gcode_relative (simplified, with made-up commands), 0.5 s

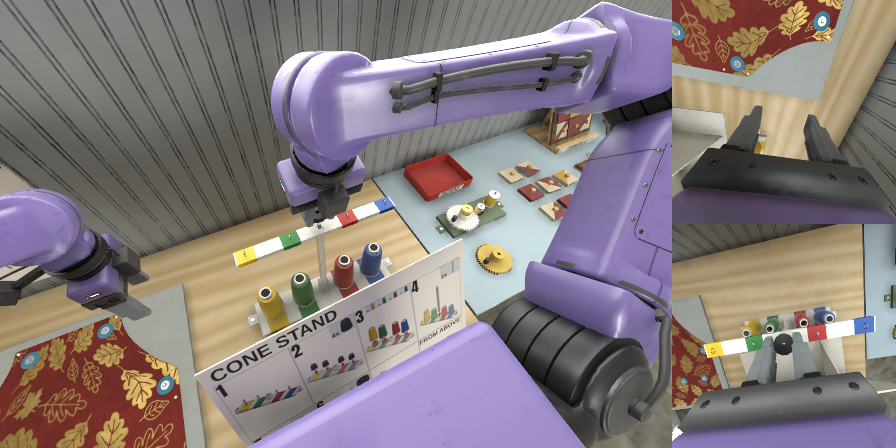R 367 -117 305, 24 0 -97, 0 -100 0, 25. L 430 208 171, 0 0 -100, 100 0 0, 59. Base. Head -25 54. Camera 117 -31 636, 53 -25 -81, -42 -91 0

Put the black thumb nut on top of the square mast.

T1 G91 G1 X0.4 Y-0.8 Z-4.1 A0.0 B0.0 C0.0 S0.0
